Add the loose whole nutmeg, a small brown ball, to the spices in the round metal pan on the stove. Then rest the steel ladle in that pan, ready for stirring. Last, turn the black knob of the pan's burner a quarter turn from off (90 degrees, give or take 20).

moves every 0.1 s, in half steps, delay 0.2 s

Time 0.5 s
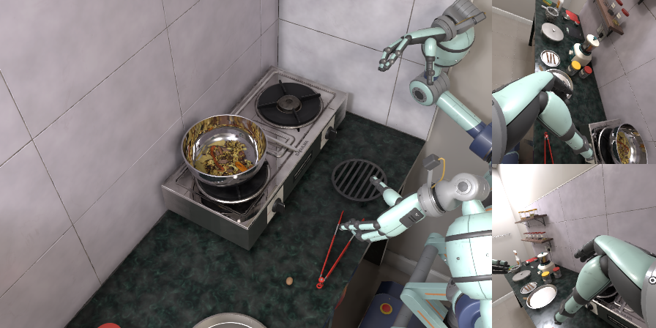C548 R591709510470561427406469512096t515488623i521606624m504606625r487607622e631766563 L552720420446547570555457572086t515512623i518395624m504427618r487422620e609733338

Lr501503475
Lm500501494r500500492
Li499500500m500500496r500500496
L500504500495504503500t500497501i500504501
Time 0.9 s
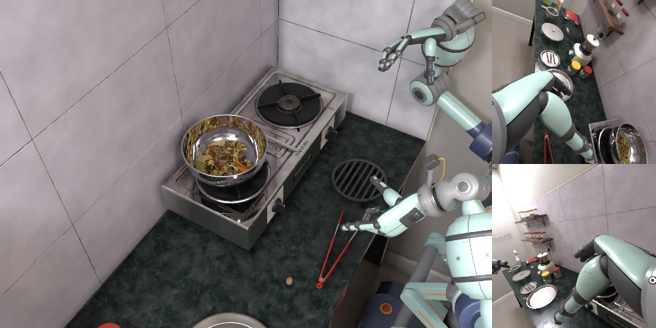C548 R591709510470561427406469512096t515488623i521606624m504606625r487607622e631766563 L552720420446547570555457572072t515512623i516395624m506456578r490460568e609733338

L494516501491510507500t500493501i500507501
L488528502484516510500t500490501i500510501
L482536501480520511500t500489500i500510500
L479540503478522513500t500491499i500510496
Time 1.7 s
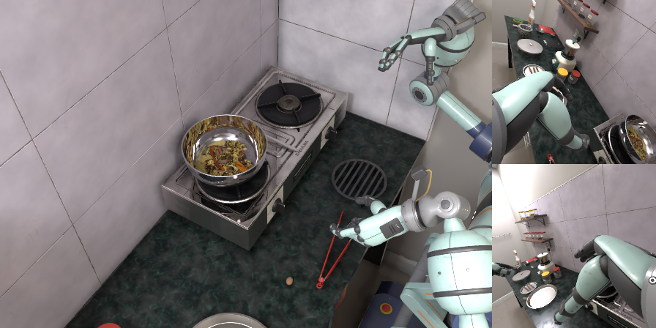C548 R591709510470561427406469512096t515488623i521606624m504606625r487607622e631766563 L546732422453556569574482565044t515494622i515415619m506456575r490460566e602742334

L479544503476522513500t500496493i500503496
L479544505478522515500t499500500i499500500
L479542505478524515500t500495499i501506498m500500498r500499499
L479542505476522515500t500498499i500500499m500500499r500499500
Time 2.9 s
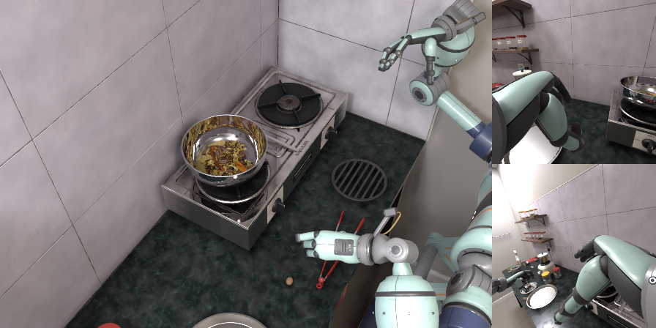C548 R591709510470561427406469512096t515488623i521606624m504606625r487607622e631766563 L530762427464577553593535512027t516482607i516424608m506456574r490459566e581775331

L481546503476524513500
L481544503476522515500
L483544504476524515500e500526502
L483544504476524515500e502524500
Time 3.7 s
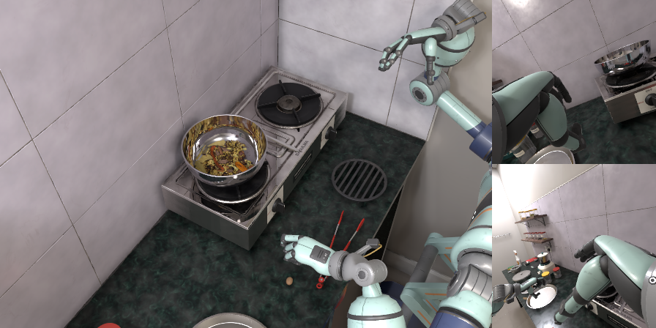C548 R591709510470561427406469512096t515488623i521606624m504606625r487607622e631766563 L521783430462585536579550464027t516482607i516424608m506456574r490459566e575801336

L493546507476524513500
L497542506481516507500
L499534504488504498500
L501532504491496493500
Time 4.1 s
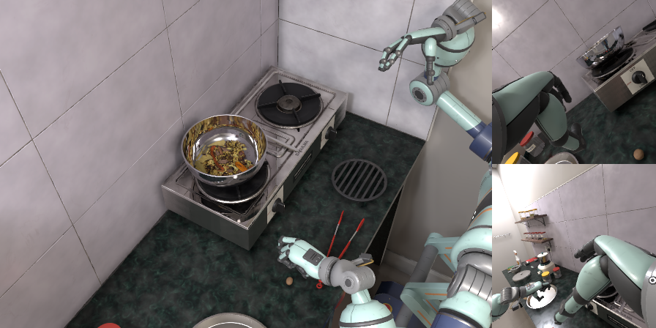C548 R591709510470561427406469512096t515488623i521606624m504606625r487607622e631766563 L518793432458587527566549443027t516482607i516424608m506456574r490459566e576807337

L502530502493494491500
L502530500493494491500e500402484
L500530498491492491500e509360481
L501506506495492495500e514290498
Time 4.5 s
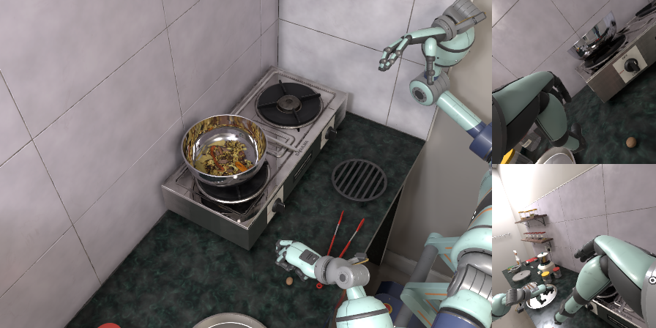C548 R591709510470561427406469512096t515488623i521606624m504606625r487607622e631766563 L517801434462591520570542441027t516482607i516424608m506456574r490459566e576802335

L505540505491492489500e507292523
L511564508490492483500e491334551
L508564515488490482500e463376578
L507576521485486478500e440406599
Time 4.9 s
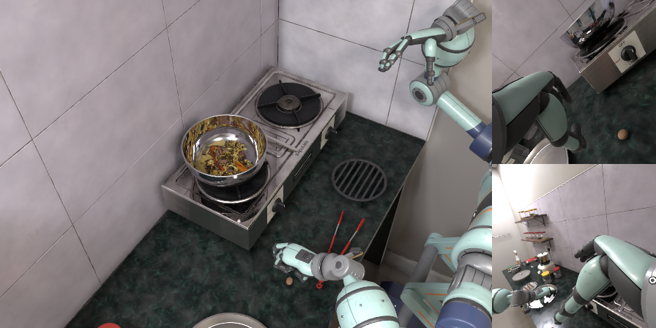C548 R591709510470561427406468512096t515488623i521606624m504606625r487607622e631766563 L517809436469594511576531444027t516482607i516424608m506456574r490459566e578770334

L511582526483484475500e430432611
L511578524483484477500
L512566518487486480500
L508550513490488484500
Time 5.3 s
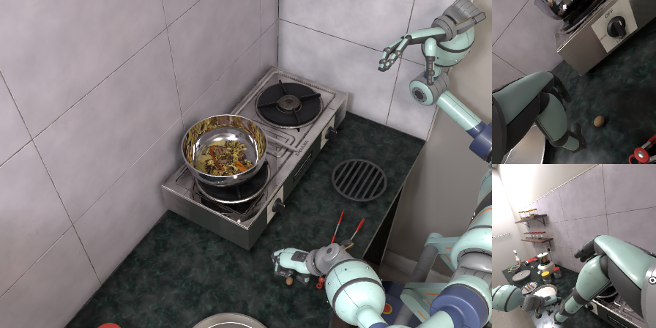C548 R591709510470561427406469512096t515488623i521606624m504606625r487607622e631766563 L519826441484599497586512450027t516482607i516424608m506456574r490459566e569750351

L505530507493494491500
hold
hold
hold
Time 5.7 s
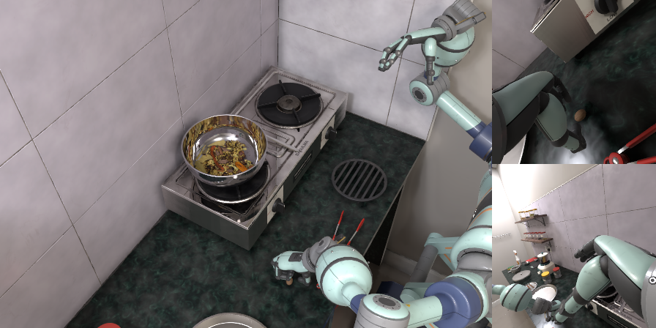C548 R591709510470561427406469512096t515488623i521606624m504606625r487607622e631766563 L520836443495599489589500455027t516482607i516424608m506456574r490459566e562745365

L503498496
hold
L503498496
L503496494
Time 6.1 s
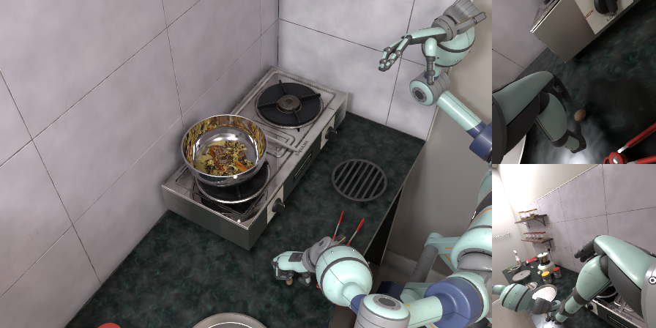C548 R591709510470561427406469512096t515488623i521606624m504606625r487607622e631766563 L520836443495599489589500455027t516482607i516424608m506456574r490459566e562745365

hold
L503498496500498500500
hold
hold
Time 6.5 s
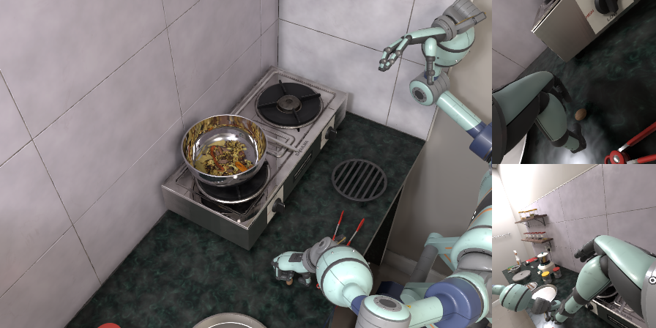C548 R591709510470561427406469512096t515488623i521606624m504606625r487607622e631766563 L520835443495599489589500455027t516482607i516424608m506456574r490459566e562745365

hold
L503504496
L504508499
L504510499
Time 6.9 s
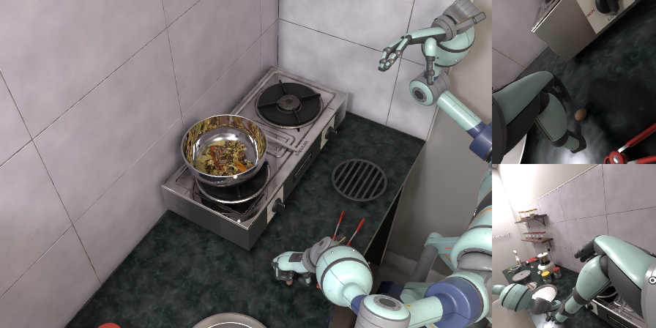C548 R591709510470561427406469512096t515488623i521606624m504606625r487607622e631766563 L520835443495599489590500456027t516482607i516424608m506456574r490459566e562745365

L502508498
L502508498
L500510498
L501510496
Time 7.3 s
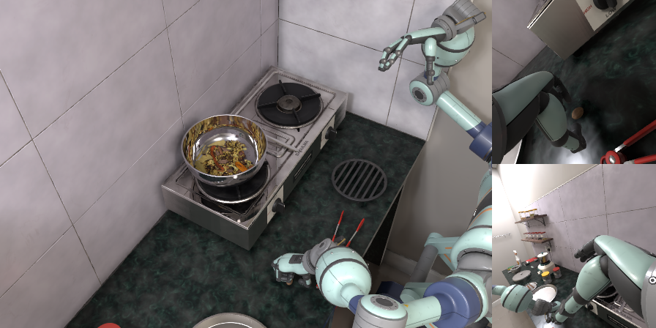C548 R591709510470561427406469512096t515488623i521606624m504606625r487607622e631766563 L521838443495599489590500456027t516482607i516424608m506456574r490459566e561746366

L501508494
L499508494
L499508494
L499508494
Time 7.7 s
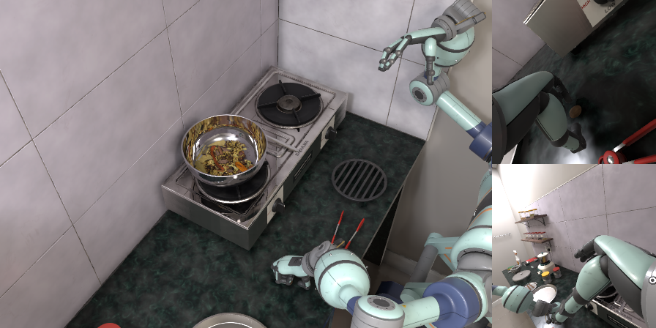C548 R591709510470561427406469512096t515488623i521606624m504606625r487607622e631766563 L520840443495599489590500456027t516482607i516424608m506456574r490459566e560748366

L499508494
L499508494
L499508494
L499508494
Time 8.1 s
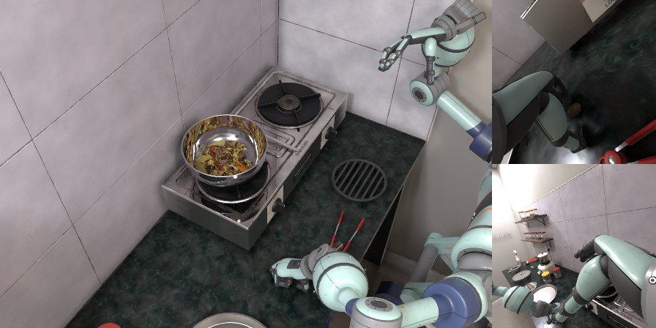C548 R591709510470561427406469512096t515488623i521606624m504606625r487607622e631766563 L519842442495599489590500456027t516482607i516424608m506456574r490459566e559749366

R502500498 L504498499
L504496499
Li499499500
hold
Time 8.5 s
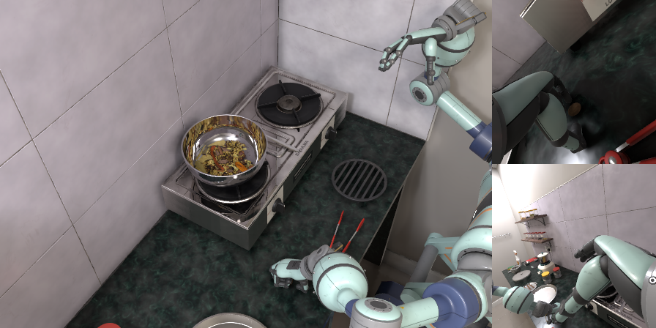C548 R591709510470561427406469512096t515488623i521606624m504606625r487607622e631766563 L519843442495599489590500456027t516482607i516425608m506456574r490459566e559750366

hold
hold
L503500496
L503502496t500498499i500502500
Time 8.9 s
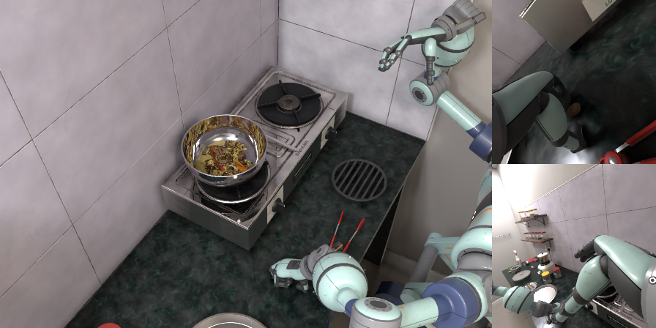C548 R591709510470561427406469512096t515488623i521606624m504606625r487607622e631766563 L519843442495599489590500456027t516482607i516424607m506456574r490459566e559749366

Lt501495499i501505500
Lt501495500
Li501505500
Li500504500
Li500504501
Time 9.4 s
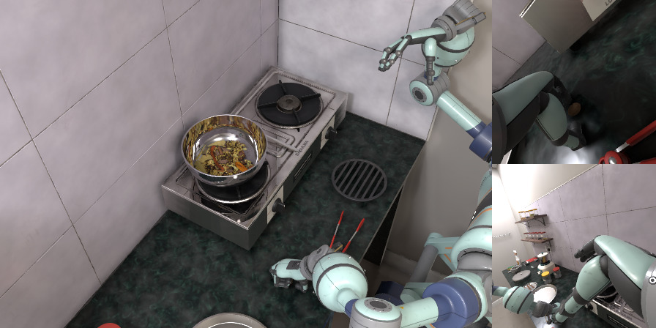C548 R591709510470561427406469512096t515488623i521606624m504606625r487607622e631766563 L519843442495599489590500456022t516478606i517428607m506456574r490459566e559750366

Lt500499500i500504501
Lt500497500i500504501
Lt501496500i501505501
Lt501496499i501505500
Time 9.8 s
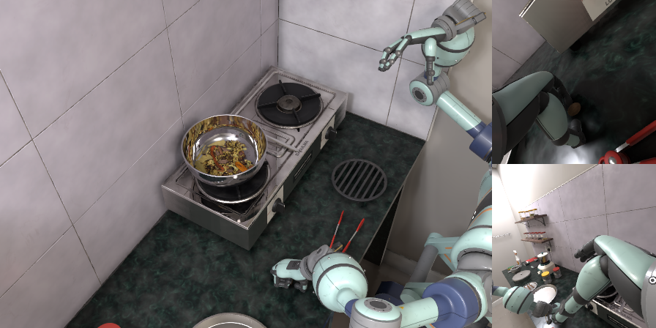C548 R591709510470561427406469512096t515488623i521606624m504606625r487607622e631766563 L519843442495599489590500456018t517476607i517432607m506456574r490459566e559750366

Li501505500
Lt500497500i500505500
Li500504500
Lt500497500i500504500
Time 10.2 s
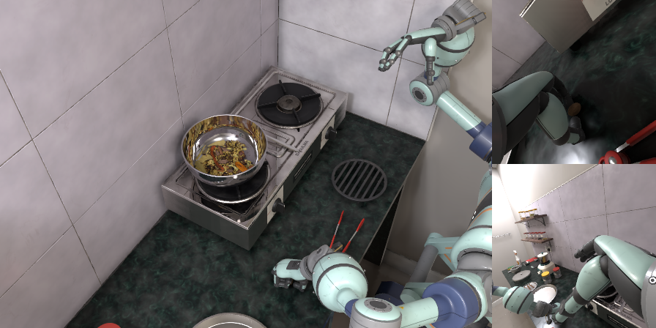C548 R591709510470561427406469512096t515488623i521606624m504606625r487607622e631766563 L519843442495599489590500456011t518472606i518437607m506456574r490459566e559750366

Lt500496500i500504501
Lt500496500i500504501
Lt500500499i500501500
Lt500499499i500501499m500500498r500500498
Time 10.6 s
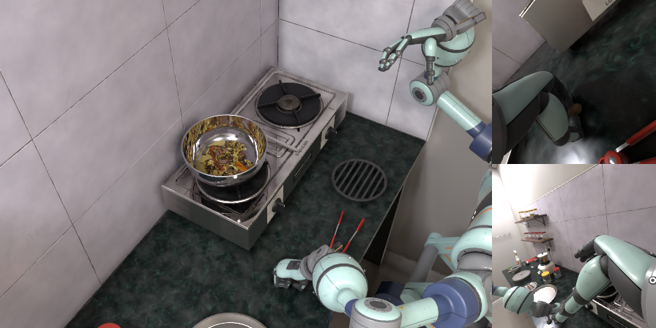C548 R591709510470561427406469512096t515488623i521606624m504606625r487607622e631766563 L519843442495599489590500456005t517469606i518440608m506456574r490459566e559750366

L503500496m500500497r500500497
L502486498t500498499i500503499m500500497
L502470498m500500497r500500497
L502448498t500499500m500500497
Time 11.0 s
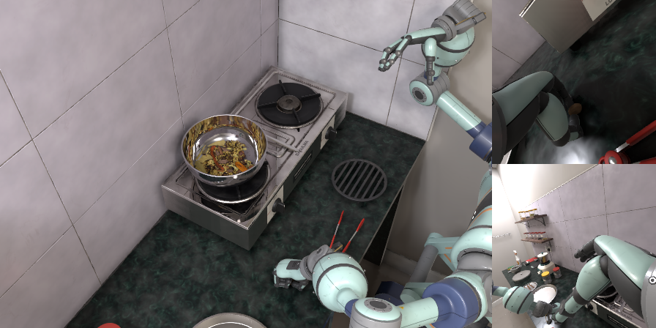C548 R591709510470561427406469512096t515488623i521606624m504606625r487607622e631766563 L519843442495599489590500456004t517468606i518441607m506456573r490459564e559750366

L502434498t500499500r500499498
L502432498
L502440498m500500499
L502464498i500503499
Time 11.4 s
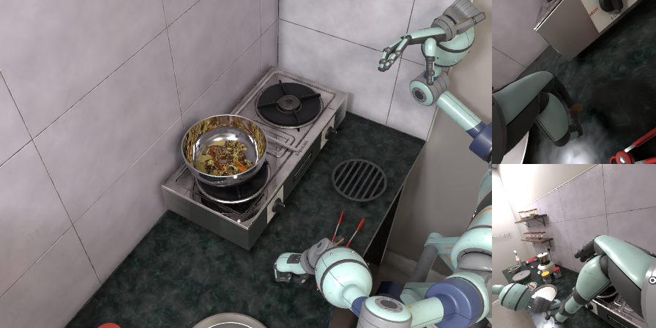C548 R591709510470561427406469512096t515488623i521606624m504606625r487607622e631766563 L519833442495599489590500456003t517467606i518442608m506456569r490459562e563744364

hold
hold
hold
L503498496
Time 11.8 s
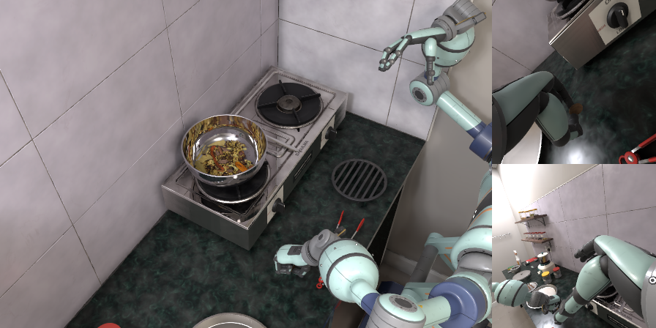C548 R591709510470561427406469512096t515488623i521606624m504606625r487607622e631766563 L519825442495599489590500456002t517466606i518442608m506456568r490459561e567740362

L501496496
L499494492
L498492488502498502500
L494488483502496502500
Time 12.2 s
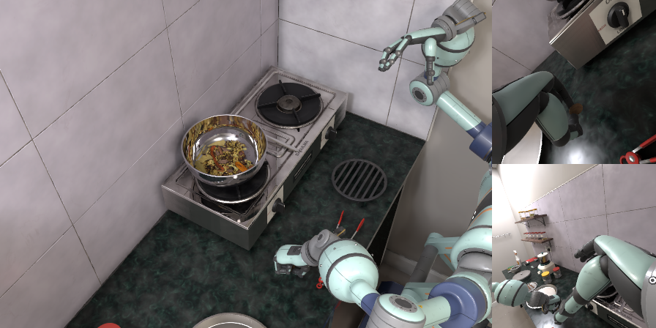C548 R591709510470561427406469512096t515488623i521606624m504606625r487607622e631766563 L519825442495599489590500456002t517466606i518442608m506456568r490459561e567740362

L491482479502496502500
L487478476502494502500
L486476470502492502500
L485474466502492502500
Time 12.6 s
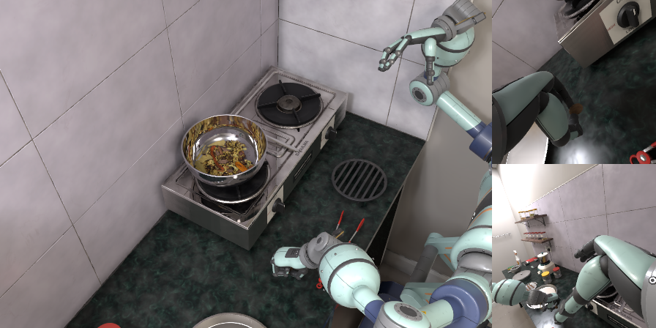C548 R591709510470561427406469512096t515488623i521606624m504606625r487607622e631766563 L517822438493599490591502458002t517466606i518442608m506456568r490459561e569741359

L483472459502492502500
L484470455503492505500e510500489
L484468453503490505500
L485466451503490505500
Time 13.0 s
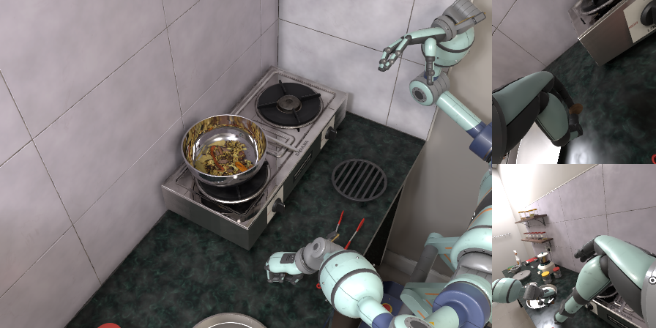C548 R591709510470561427406469512096t515488623i521606624m504606625r487607622e631766563 L513817431492599492593504464002t517466606i518442608m506456568r490459561e573743353

L487468448503490505500
L487470446503488506500
L489472446505490509500
L493474449505490509500e507530477
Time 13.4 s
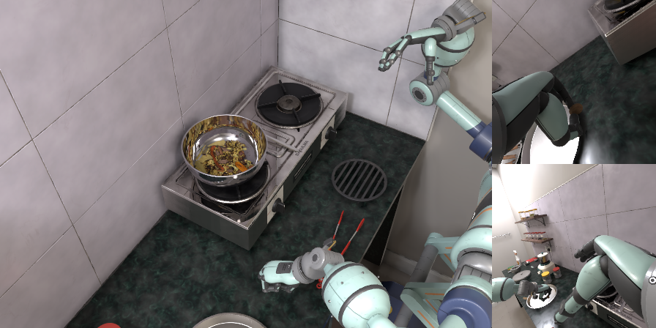C548 R591710510470561427406469512096t515488623i521606624m504606625r487607622e631766563 L509810421489599495595509471002t517466606i518442608m506456568r490459561e579746344

L494478453505492509500e501542478
L497484461505496509500e495554479
L500488474503498506500e484562486
L502490484503500506500e479564491
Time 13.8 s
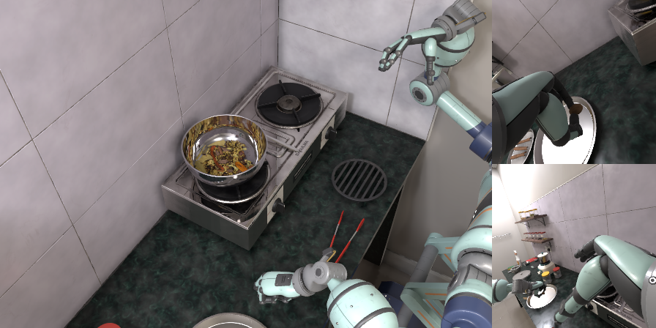C548 R591709510470561427406469512096t515488623i521606624m504606625r487607622e631766563 L506805412483599498596516477002t517466606i518442608m506456568r490459561e584755335

L503494490503502506500e474564500
L505494495e473546506
L507498491499502504500e475548507
L507502491e473570504
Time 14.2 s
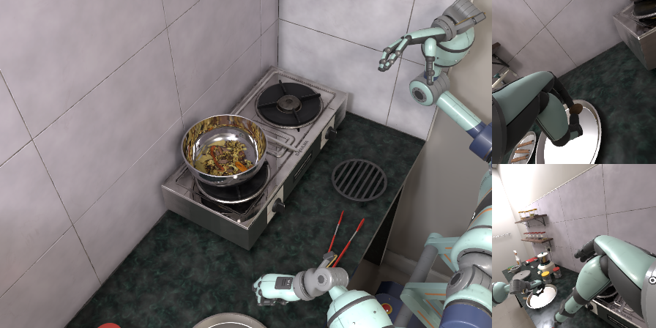C548 R591710510470561427406469512096t515488623i521606624m504606625r487607622e631766563 L504803411479598501595521477002t517466606i518442608m506456568r490459561e583769331

L507498493502502502500e468570512
L506500499504504503500e468564512
L506496503503506505500e472560512
L505494509503506506500
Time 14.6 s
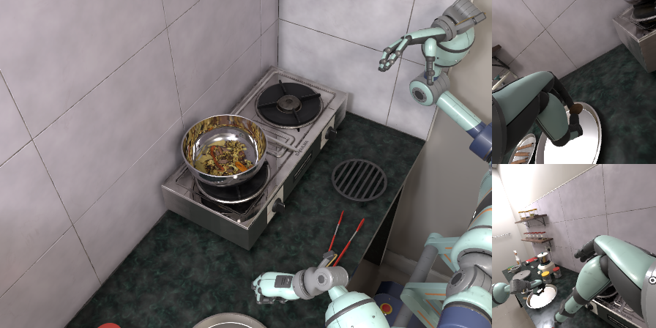C548 R591710510470561427406469512096t515488623i521606624m504606625r487607622e631766563 L504803412478597502595522477002t517466606i518442608m506456568r490459561e580776331

L504492515505508507500e467570520
Re496512499 L503492519505510507500e465560521
L503488521505510507500e460560525
L506482531507512507500e453558532
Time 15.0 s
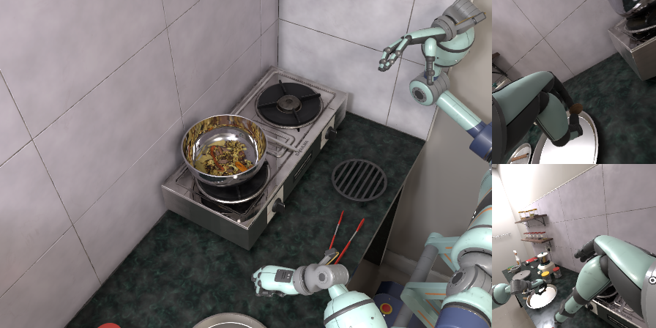C548 R591709510470561427406469512096t515488623i521606624m504606625r487607622e631766564 L503801416474596506592527472002t517466606i518442608m506456568r490459561e578781332

Re496514499 L503480535505512505500e455544534
L503480537505512505500e455536536
L505476539505512505500e455528536
L507476537505512505500e459520537
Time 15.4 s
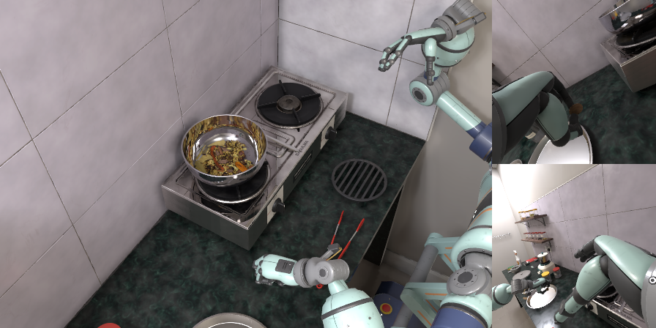C548 R591710510470561427406468512096t515488623i521606624m504606625r487607622e631766563 L504798424471595512588532465002t517466606i518442608m506456568r490459561e574786335

L509474536505512505500e461514535
L509476534505512505500e465512534
L507476533505512505500e465512535
L508476529504510503500e465508535
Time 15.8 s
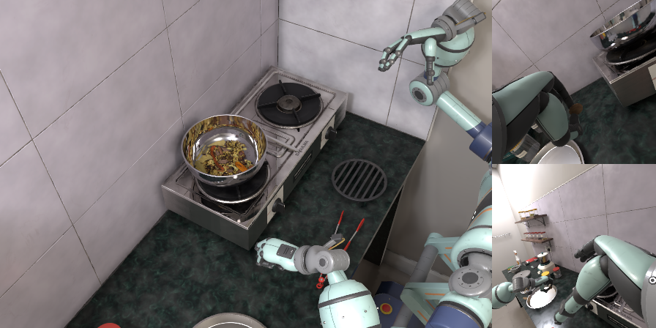C548 R591710510470561427406469512096t515488623i521606624m504606625r487607622e631766563 L505792433469593519584536459002t517466606i518442608m506456568r490459561e569788339

L510478528504508503500e467506534
L509480523504508503500e472504530
L507482519504506503500e474504529
L506484513502504500500e476502525
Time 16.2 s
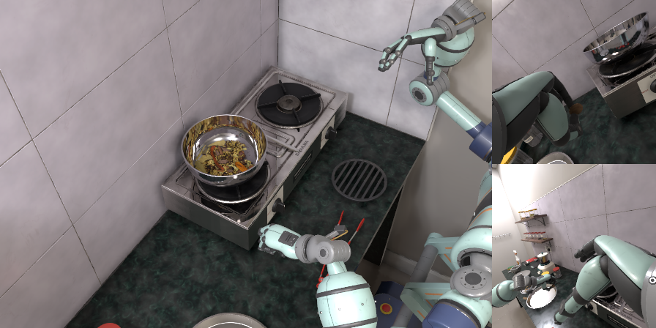C548 R591710510470561427406469512096t515488623i521606624m504606625r487607622e631766563 L506788440468592523580539454002t517466606i518442608m506456568r490459561e565788343

L507490509502504500500
L505492507
L504496503
hold
